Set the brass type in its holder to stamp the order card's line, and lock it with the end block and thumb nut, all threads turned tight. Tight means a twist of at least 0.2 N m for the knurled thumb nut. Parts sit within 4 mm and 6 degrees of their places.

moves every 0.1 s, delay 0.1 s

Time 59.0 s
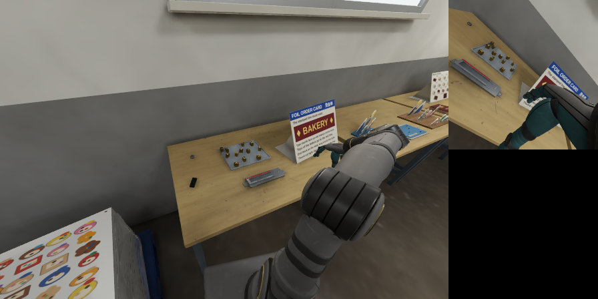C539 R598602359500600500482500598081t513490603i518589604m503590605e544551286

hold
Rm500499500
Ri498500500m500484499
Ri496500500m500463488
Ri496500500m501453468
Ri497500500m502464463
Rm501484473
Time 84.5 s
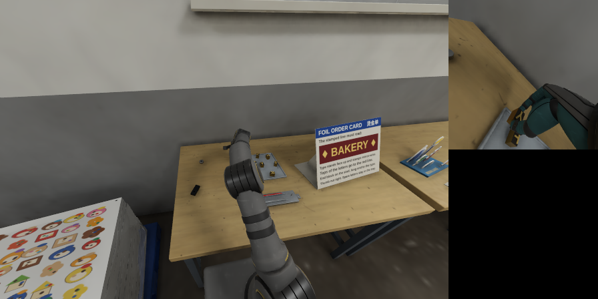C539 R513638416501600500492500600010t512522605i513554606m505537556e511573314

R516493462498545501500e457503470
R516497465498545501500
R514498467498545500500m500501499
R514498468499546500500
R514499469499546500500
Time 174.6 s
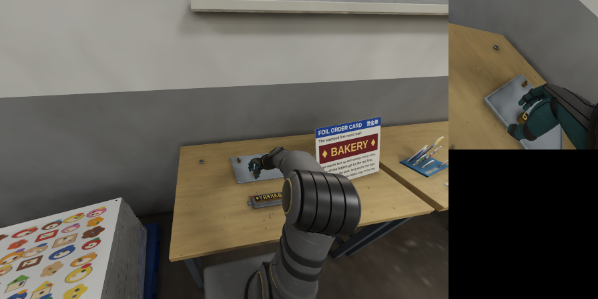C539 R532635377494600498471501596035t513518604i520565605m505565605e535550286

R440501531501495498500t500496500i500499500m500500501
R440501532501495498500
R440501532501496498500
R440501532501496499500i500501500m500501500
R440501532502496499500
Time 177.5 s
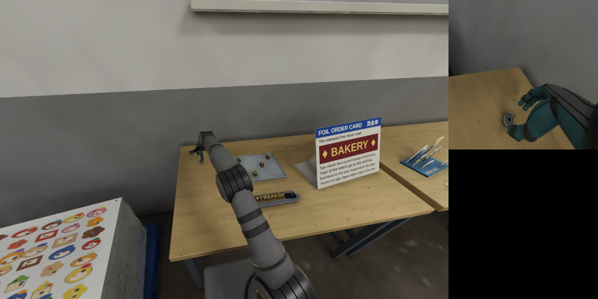C539 R465641413500600500457500590038t513514604i520564605m505565605e506581318

R501524503
R501519502
R501510501
hold
hold
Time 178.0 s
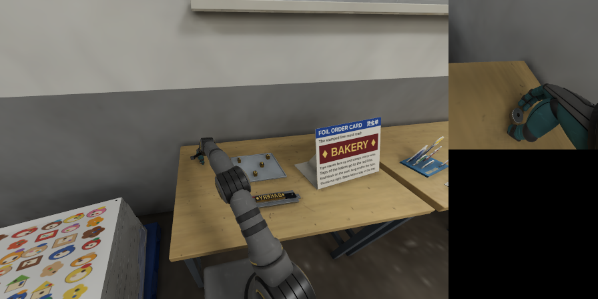C539 R465651414500600500458500591038t513514604i520564605m505565605e505585320

hold
Rt500502500i500498500m500497500
Rt500508500i500492500m500491500
Rt500511500i500489500m500488500
Rt500509499i500496500m500496499
Rt500499500i500499500m500498499
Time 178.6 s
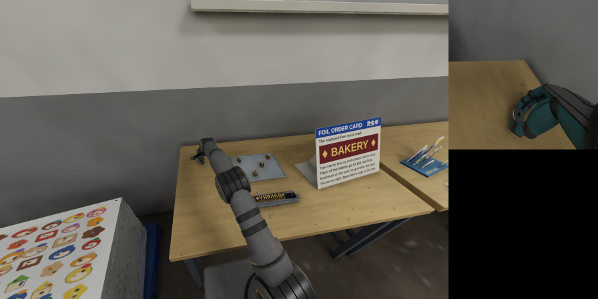C539 R465651414500600500458500591022t513522604i520557605m505556606e505585320

Rt500505499i499496499m500496499
Rt502519494i498487497m500488496
Rt504533485i498482493m499483492
R501498500t504535482i498482493m499483491
R500494500t504535482i498482493m499482491
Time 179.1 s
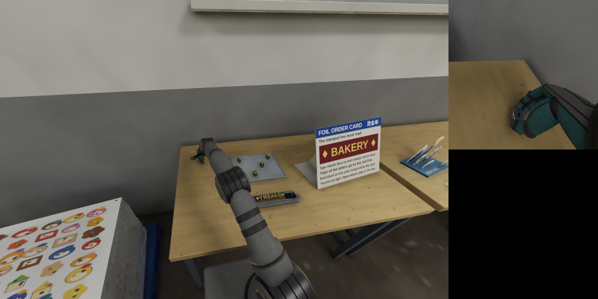C539 R465651414500600500458500591017t513524604i520554605m505554605e505585320

R501487499500499500500t504533483i497482493
R505475497500496500500t504531485i497483494m500483492
R513466493500492500500t503528488i496484495m500484493
R530466486500486501500t503525490i497486495m500486494
R546475477500481501500t503522492i497487496m499487495
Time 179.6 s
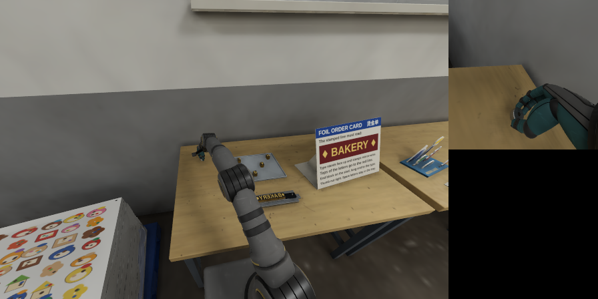C539 R468642412501600500453500588017t513525604i521555605m505554605e508581319

R557486470500477500500t502519493i498489496m500489495
R561494467499474500500t502517494i498490497m500490496
R561498466499471500500t501516495i498491497m500491496
R562499466499469500500
R562499466499467500500t502518494
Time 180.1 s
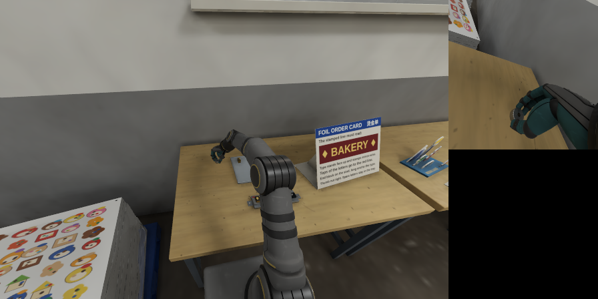C539 R492637399500600500424500565018t513523604i520555605m505553605e528566313

R562500467499466500500t502520493i498490497m500490496
R562500467499465501500t502522492i498489496m500489495
R562500467499465501500t502524491i498488496
R563500467499465501500m499488495
R563500467499465500500
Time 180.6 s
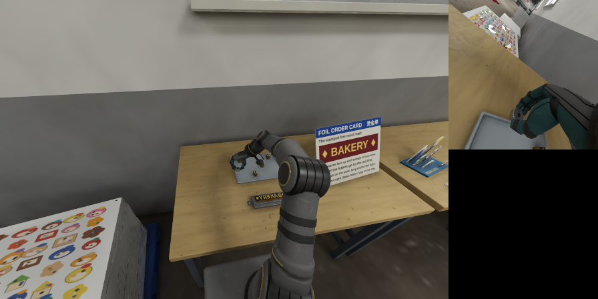C539 R519637385500600501402500518018t513523604i520554605m505553605e544564309

R563500467499465500500
R562500467499466500500
R563500467499467500500
R563501466499469499500
R562501467499471499500
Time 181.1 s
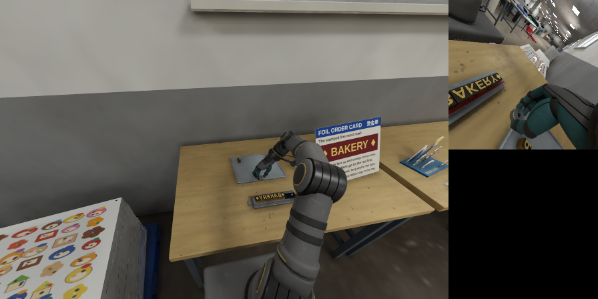C539 R546637371500600501405500468018t513524604i519554605m504553605e553567309

R560501468499474499500
R555501471499478500500t502523492m500489495
R550502473499483500500
R541504478499487500500e508503498
R532507483499491499500t502522492i499489497
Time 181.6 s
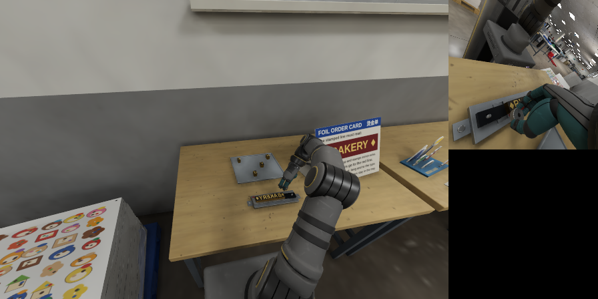C539 R571638357499600501422500437018t513524604i519554605m504553605e560569307

R519510490499494499500
R509510495t502521493
R503507499t501520493m501490495
R501504500t501519494i498490497m501490496
Rt501518494i498491497m500491496
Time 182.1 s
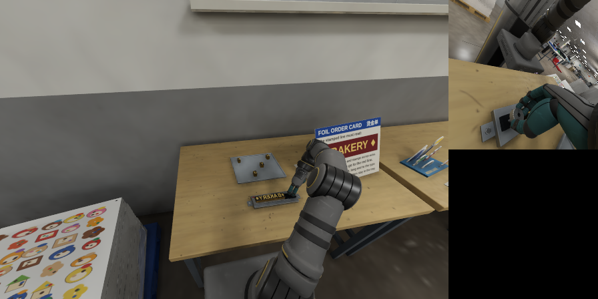C539 R578641354500600500426500432018t513523604i520554605m505553605e562570307

Rm500491496
Rt501518494
hold
Rt502520494i499490497m500490496
hold
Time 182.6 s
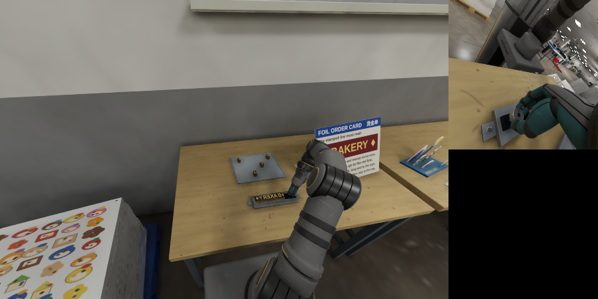C539 R578642354500600500426500432018t513523604i520555605m506553605e562571307

hold
hold
Rt502518494i498491497
R499500500
Rt502517495i498492498m499491496
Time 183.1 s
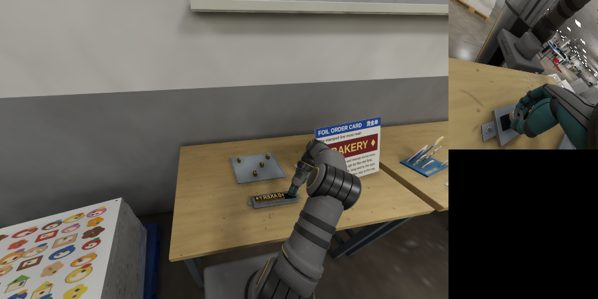C539 R578642354500600500426500432018t513523604i520554605m506553605e562571307

Rt501516495
Rt501517495
hold
hold
R500500502501500501500
R500501503
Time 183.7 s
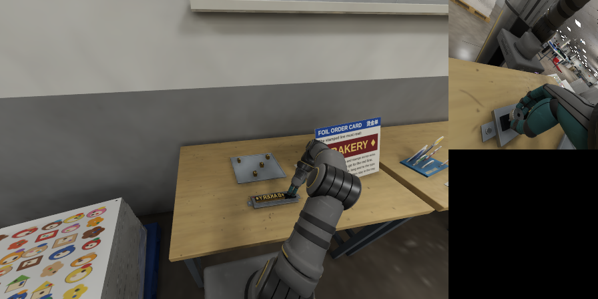C539 R577642354500600500426500432018t513523604i520555606m505553605e562571307

R501502503
R500502502
R500503501
R500503500
R500503500
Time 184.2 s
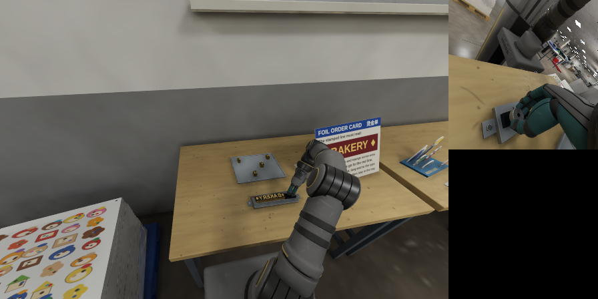C539 R578643355499600501426500432018t513523604i520555606m505553605e563571308

R500502500
hold
hold
hold
hold
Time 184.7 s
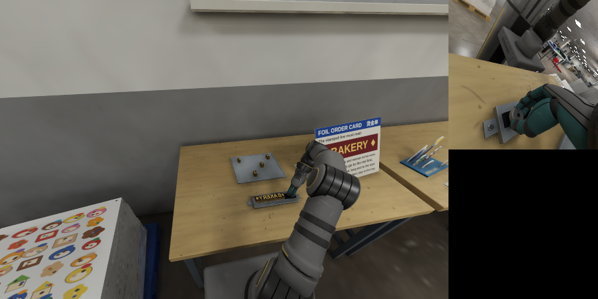C539 R578644355499600501426500432019t513523604i520555606m505553605e563572308

R500500501500521500500
R500500501500542500500
R500499500500557500500
R501499500500560500500
R501499500500561501500
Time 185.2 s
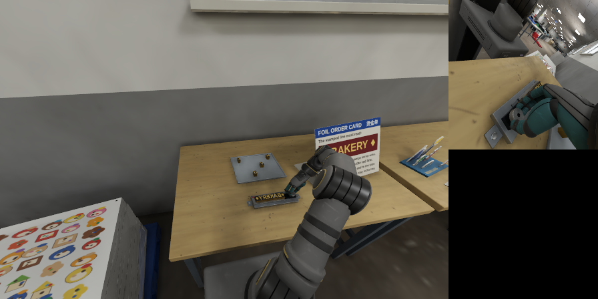C539 R578644355500600501403500474019t513523604i520554606m505553605e564569304

R501499500500561501500
R501499500500561500500t502516495
R501499500500561500500
R501499499500561500500
R501499499500560500500
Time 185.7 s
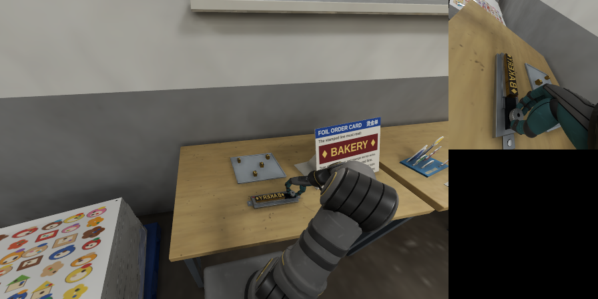C539 R578644355500600501422500562019t513523604i520554606m505553605e558558291

R501499499500560500500t503517494
R500499499500559500500
R500499499500556500500
R500500498499551500500t502519494i499490497m499490496
R500500498499543500500m499489495
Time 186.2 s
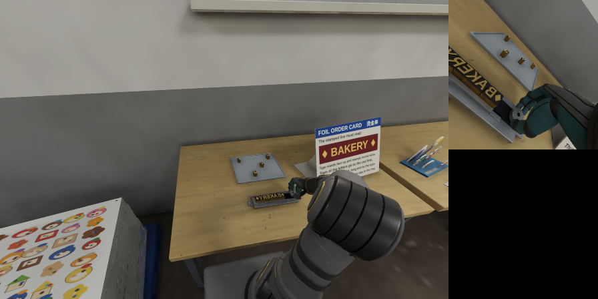C539 R578644355501600500501500600018t514524604i520555606m505554605e544550280

R500500499500532500500t502519493i498489496
R500499500500522499500t501518494
R500499500500517499500
R499499500499515500500t501519493i498487496m500488495
R499500500500515500500t501520493
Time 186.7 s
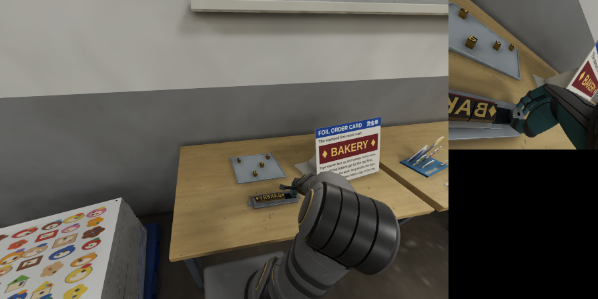C539 R578644354501600500544499590018t514525604i520556605m505554605e538549276

R499500500499516500500
R499500500499517500500
R500500500498524500500
R500500500499530499500t502519493
R500500500499535498500t502518493i498488496
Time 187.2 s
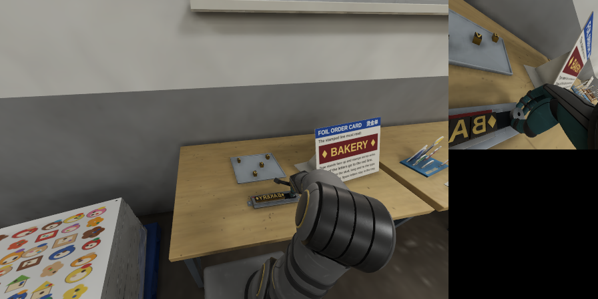C539 R578644354499600500568501573018t513525604i521556605m505554605e537549276

R500500500499543498500
R500499500498551499500
R500499500498558500500
R500499500498560500500t501520493
R499499500499560499500
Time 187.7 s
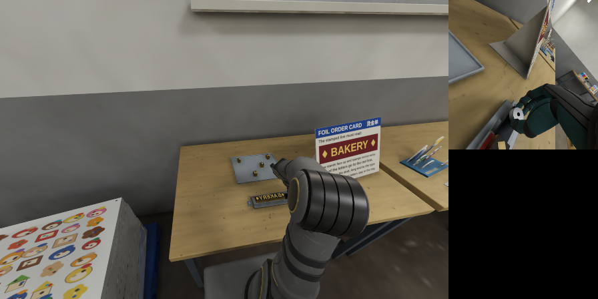C539 R578644354499600500600501508018t514524604i521555605m505553605e538550285

R499499500499560499500t501522492
R499499500499560500500
R500499501499560500500e514525537
R500499501499560500500t500521493
R500499501499560500500
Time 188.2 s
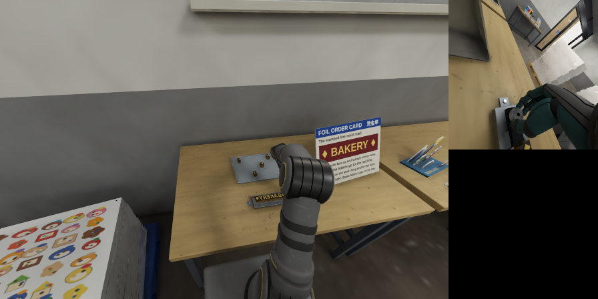C539 R577644354500600500566500425018t514524604i521555605m505553605e541559303

R500499500500560500500
R500499501500559500500t502520493i498490497m500490495
R500498501500544500500
Rt502519494
Ri498491497
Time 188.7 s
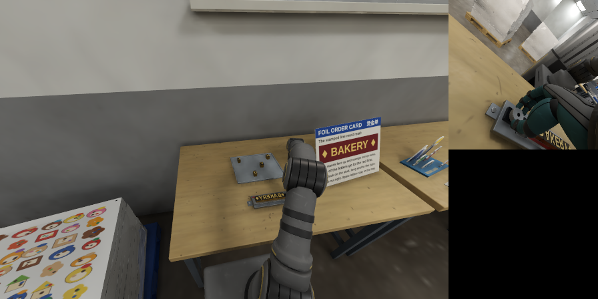C539 R577644355499600500490500401018t513524604i521555605m505553605e548570314

hold
hold
R500499500500502500500t501511497i499494499m500494498
R500499500500503499500t500502500i500499500m500499500
R500500500500504499500t500499500i500501500m500501500
R500500500500504499500t500499500i500502500m500501500
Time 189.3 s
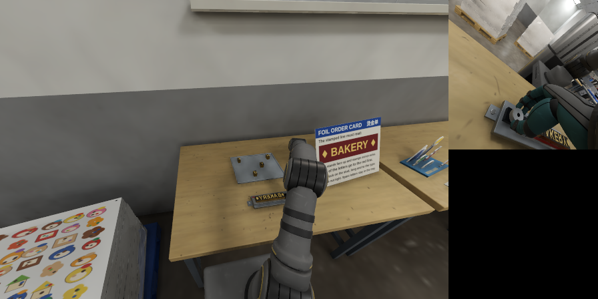C539 R578644355500600500485500401020t512522605i521555606m505554606e549570314

R500500500500500500500t500498500i500502500m500502500
R501500500500493500500t500498500i500503500m500502500
R501500499501473500500t501495500i500505500m500506500
R500500499501453500500t501496500
R499500499500439500500i499502500e483477480
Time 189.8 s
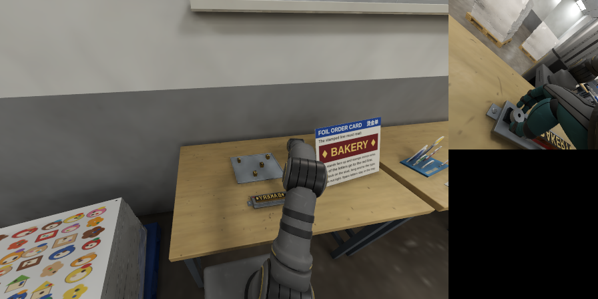C539 R578644354500600501501501400029t513518605i521560606m505559606e548569314

R499500500500434500500t500499500
R500499500500433499500
R500499500500433499500
R500499500500433499500
R500500500500434500500
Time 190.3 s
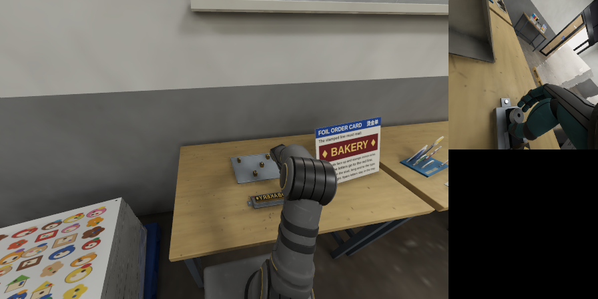C539 R578644355500600500585500447032t513517605i520561606m505562606e541558302

R500500500501434500500
R500500499501434500500
R500500499501434500500
R499500499500437500500
R500499500501451500500
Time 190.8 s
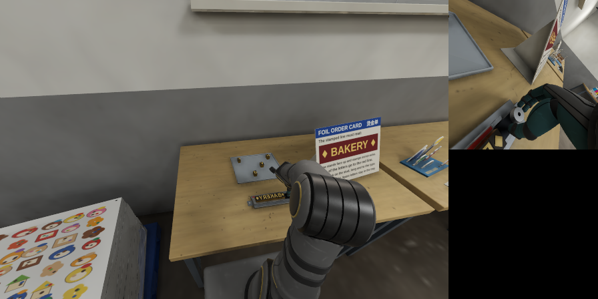C539 R578644355500600500594500535032t513517605i520561606m505562606e537550283

R501499501501467500500
R502499501501479500500
R501500501500483500500
R501500501500484500500
R500500501500484500500
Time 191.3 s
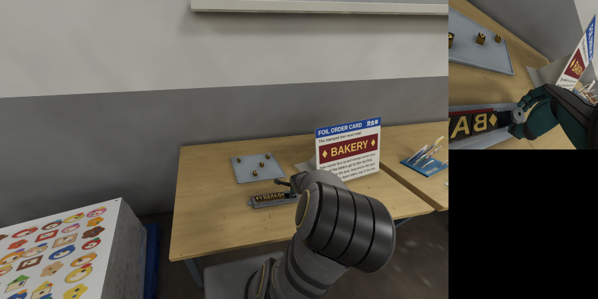C539 R578644354500600500560500580032t513517605i520561606m505562606e537549276

R501500500500484500500
R501500500500483500500
R501500501500480500500
R500499502500477500500
R500499502501475500500
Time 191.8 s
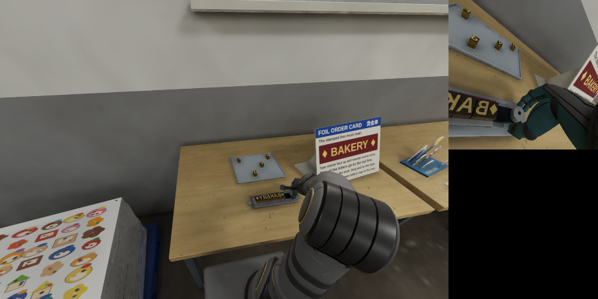C539 R578644354500600499537501593032t513517605i520561606m505562606e538549277

R500498502501474500500
R500499501501473500500
R500499501500462500500
R500500501500449500500
R500500502501438500500e535513523
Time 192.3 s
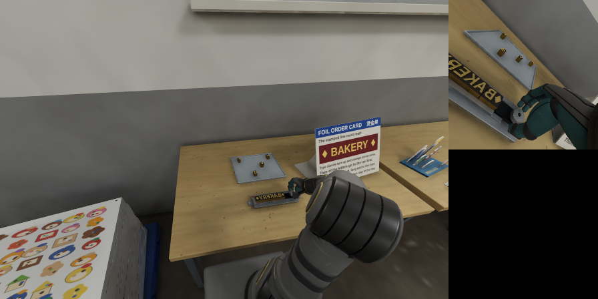C539 R578644355500600500491500600032t513517605i520561606m505562606e543550279

R500500501501435500500
R500500500500434500500
R500500500500433500500
R500501500500433500500
R500501500500433500500
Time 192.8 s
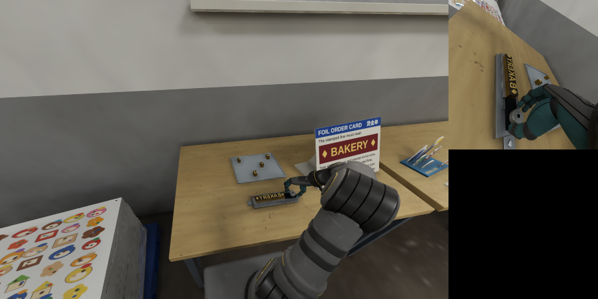C539 R578644355500600501412500547032t513517605i520561606m505562606e558557291

R500501500499434499500
R500500500499435499500
R500500501499452499500
R499500501500474500500
hold
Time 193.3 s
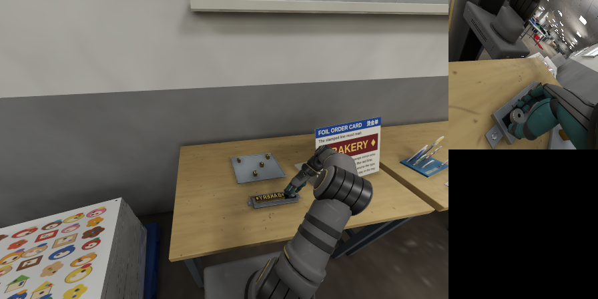C539 R578644354500600501409500459032t513517605i520561606m505562606e565569304

hold
hold
R500500500499499500500t500502500i500498500m500497500
Rt500506500i500494500m500494500
hold
R500499501500501500500t500505500i500494500m500494500
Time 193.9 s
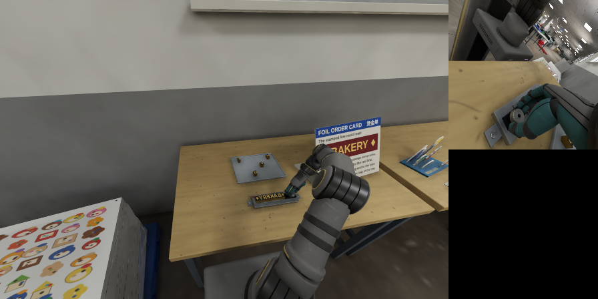C539 R578644354500600500411500455026t513520605i520558606m505558606e565570305

R500499501500505500500t500501500i500499500m500499500
R500499500500512500500t501511497i499495498m500495497
R500500500500529499500t502525491i498488496m499489495
R500500500500547500500t504533484i498483493m499484492
R499499500500561500500t504532485i498484494
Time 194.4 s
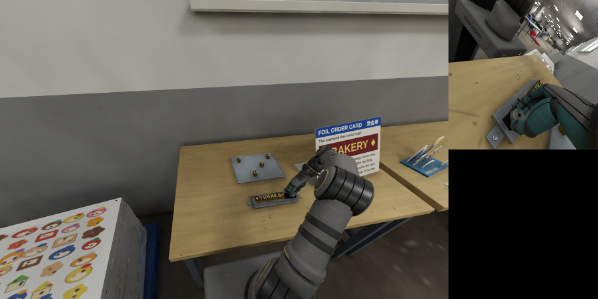C539 R578644354500600500403500475018t513524604i520554605m505554605e564569303

R500499500500565500500t504532485i498483494m500484493
R499499500500566500500t504530486i497484494m500485493
R500499500500566500500t504529488i497485495m499486494
R500499500500566501500t504525490i497488496m499488495
R500499500500566501500t504522492i498489497m499489496
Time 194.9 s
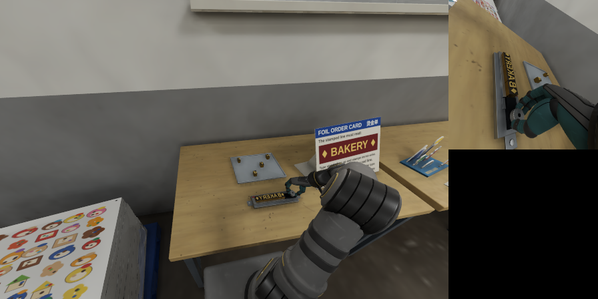C539 R578644355500600500426500567017t512524604i520554605m505554605e557557290

R500499500500566500500t503519493i498490497m500491496
R500499499500563500500t502517494i498491497m500492497
R500499499500550500500t502515495i498492497m500493497
R500499499500535500500t502514496
R500500500499525500500t503516495i498490497m499491496
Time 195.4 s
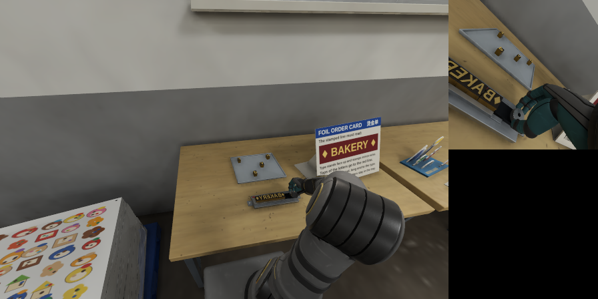C539 R578644354500600501508499600018t513524604i520555605m505555605e543550279

R500500500499521500500t503520493i498488496m499489495
R500500500499520500500t503522492i498486496m500488495
R500500499500520500500t503525490i498485495m500487495
R500500500500519500500t503525490
R499500500500517500500
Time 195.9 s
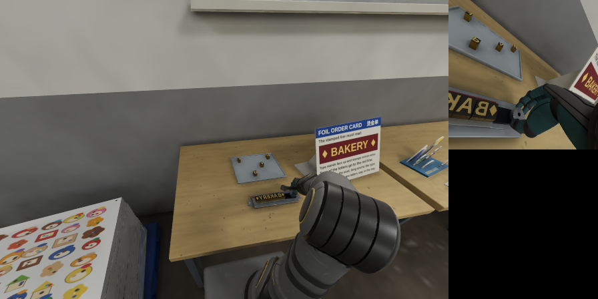C539 R578644354499600501541500591018t513525604i521555605m505555605e539549276

R499500500499516500500t502523491
R499500500499516500500t503521492i497487495m499488495
R500500500499516500500t503519493i497488496m500489495
R500500500499516499500t503518494m500489496
R500500500499517499500
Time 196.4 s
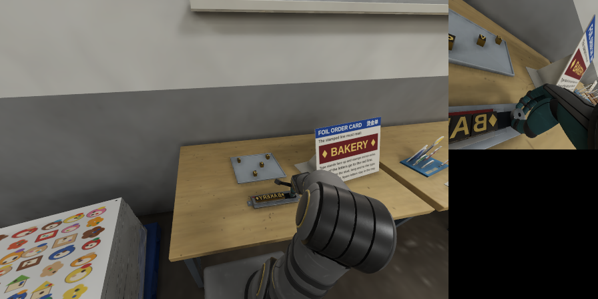C539 R577644355499600501563500578018t512525604i521554605m505555605e537549276

R500500500498519499500
R500500499498532500500t503517494i498489496
R501500499498547500500m500490496
R501500500499560499500t503517494
R500499500498565499500t503519493i497487496m499489495
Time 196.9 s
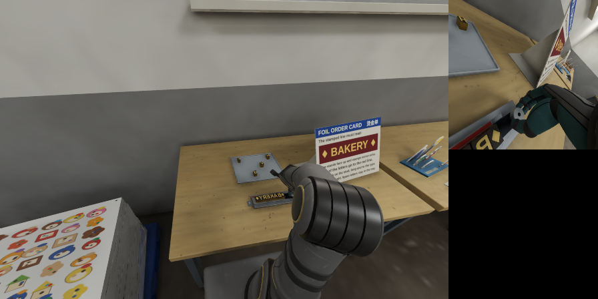C539 R578644355498600501592501540018t513524604i521555605m506555605e537549280

R500499500498566499500t503522492i497486496m499488495
R500499500498565500500t502524491
R500499500499565500500i498486495
R500499500499565500500t502523491
R500499500499565500500t501522492i498488495m500490496e515527538
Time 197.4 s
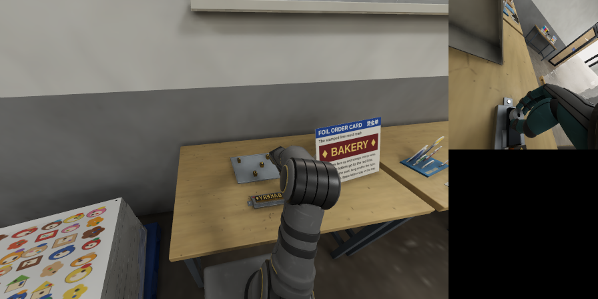C539 R578644354499600501588501452018t514523604i520554605m505553605e539556299

R500499500499565500500t501521493i498489496m500491496
R500499500500565500500t501520493
R500499500500563500500m499492497
R500499500500545500500t502519494i498490497
hold
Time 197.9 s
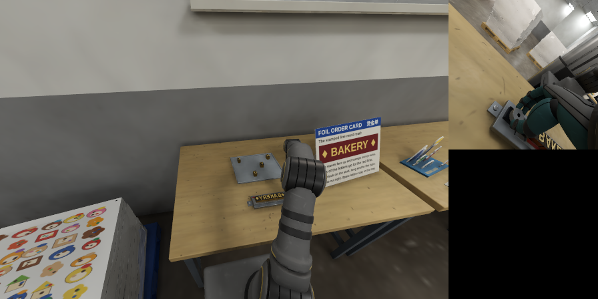C539 R578644354500600501498501400018t513523604i520554605m505554605e546568313

R500499500
R500499500500501500500
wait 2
R500499500500501500500t501516495i499491497m500493497
R500499500500503500500t500506499i500497499m500497499
R500499500500504500500t500499500i500501500m500501500
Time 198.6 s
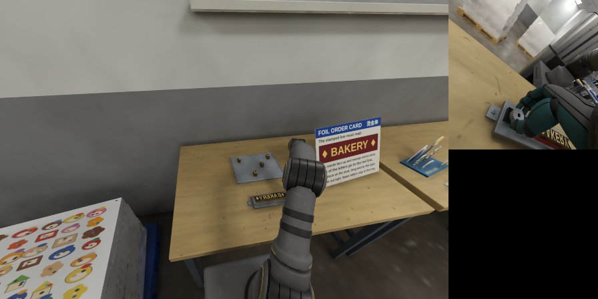C539 R578644355500600500486500401018t513523604i520554605m505554605e548570314

Rt500499500m500501500
R500500500500500500500t500499500i499502500m500502500
R500500500500493500500t500498500i500502500m500502500
R500500500500473500500t501495500i500505500m500506500
R500500500500453500500t500495500i500505500e487484487
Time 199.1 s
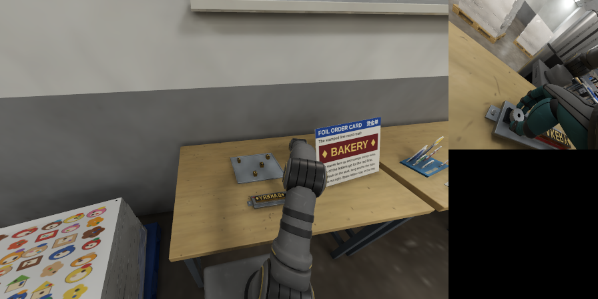C539 R578644354500600500485500401024t513521605i520557605m505556605e548570314

R500500500500439500500t500497500
R500499500500434500500
R500499500500433499500
R499499500501433499500
R500500499501434500500
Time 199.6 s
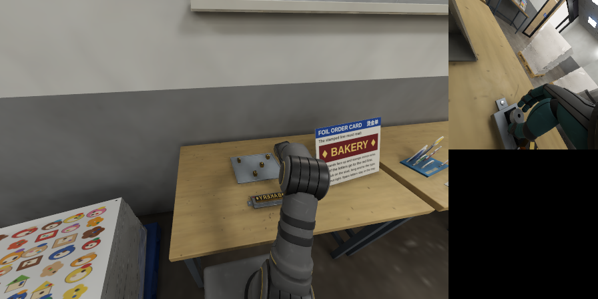C539 R578644355500600500564500423033t513517605i520562605m505562605e542561306

R499500499500434500500
R500500500500434500500
R500500500501433500500
R500500500501434500500
R499500499501437500500
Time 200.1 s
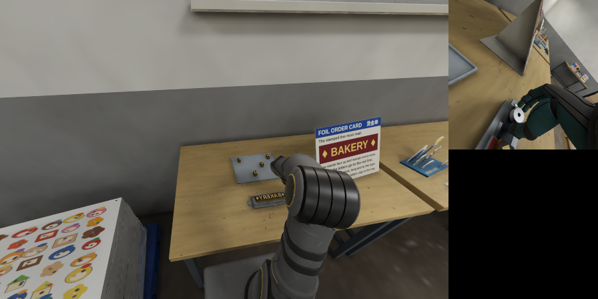C539 R578644355500600500599500515033t513516605i520562605m505562605e537551287

R500499500501451500500
R501499500501467500500
R502499501501479500500
R501499501500483500500
R501499501500484500500
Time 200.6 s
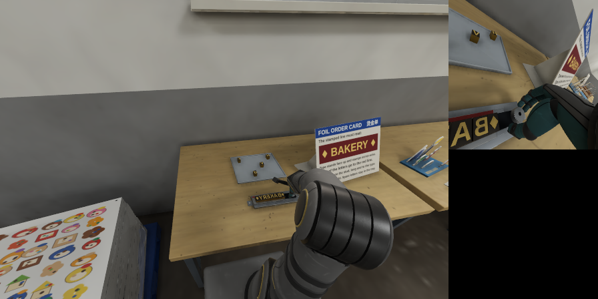C539 R577644354500600500566500575033t513516605i520562605m505562605e537549277

R501500501500484500500
R501500500500484500500
R501500500500484500500
R500500500500481500500
R500500501500478500500
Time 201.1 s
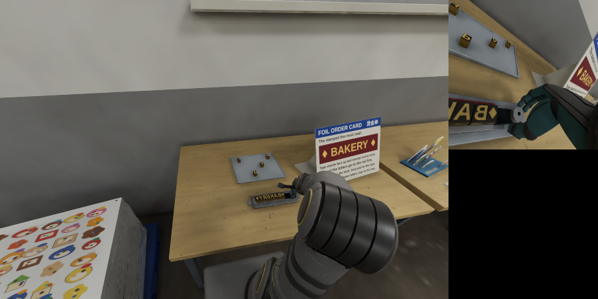C539 R578644354500600500548500588033t513516605i520562605m505562605e538549276

R500499502501475500500
R500499503501474500500
R500499502501474500500
R500500502501466500500
R500500501500452500500
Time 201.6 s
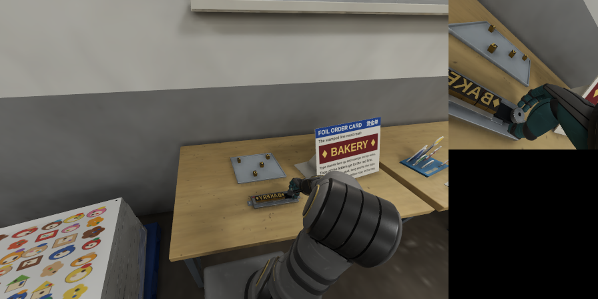C539 R578644355500600500511500599033t513516605i520562605m505562605e541549278

R500499501500441500500e534513521
R501500501500435500500
R501500500501434500500
R500500500500433500500
R500500500500433500500
